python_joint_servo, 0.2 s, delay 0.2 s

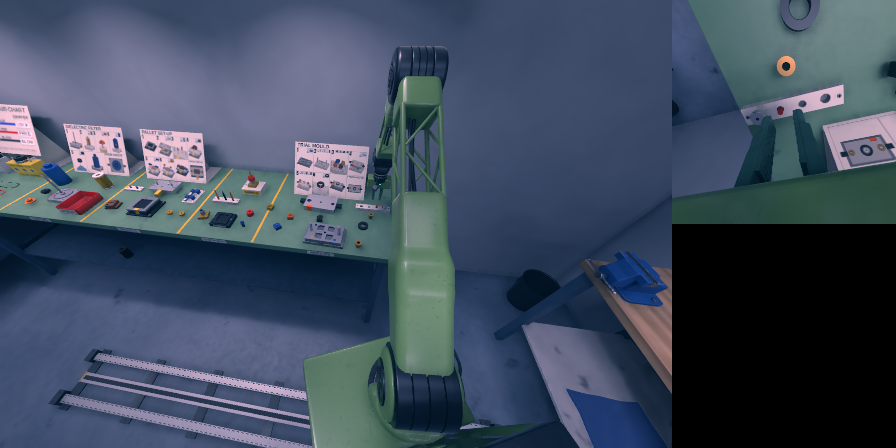R joints 17 51 98 0 31 4, 862 -246 94, -1 1 -100, 37 93 0, 24. Torso joints 816. Base. Camera 18 176 858, 68 -16 -72, -23 -97 0
arm.servo_j([0.298, 0.898, 1.713, 0.008, 0.539, 0.078])
arm.gripper.move(0.024)
torso.move(0.816)
base.move(0.000, 0.000, 0.000)

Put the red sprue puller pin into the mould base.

arm.servo_j([0.313, 0.969, 1.674, 0.002, 0.500, 0.068])
